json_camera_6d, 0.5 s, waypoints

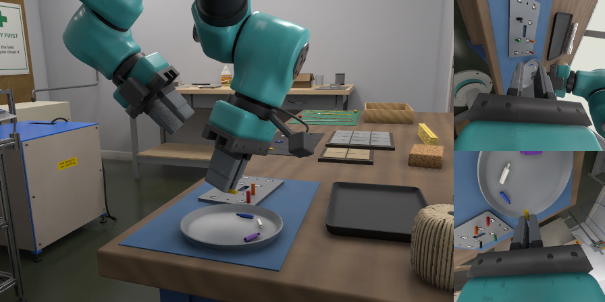R -7 40 555, -37 91 18, -57 -7 -82, 5. L -81 -54 652, 70 71 8, 65 -57 -50, 22. Camera 224, -2 -98 -22
{"right": {"position": [-0.007, 0.040, 0.555], "rotation": [0.737, 0.405, -0.541, -0.566, -0.066, -0.822], "gripper": 0.005}, "left": {"position": [-0.081, -0.054, 0.652], "rotation": [0.315, -0.401, 0.860, 0.645, -0.574, -0.504], "gripper": 0.022}}

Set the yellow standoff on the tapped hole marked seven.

{"right": {"position": [0.007, 0.036, 0.564], "rotation": [-0.028, 0.289, -0.957, -0.894, -0.435, -0.105], "gripper": 0.000}, "left": {"position": [-0.081, -0.054, 0.652], "rotation": [0.315, -0.401, 0.860, 0.645, -0.574, -0.504], "gripper": 0.022}}
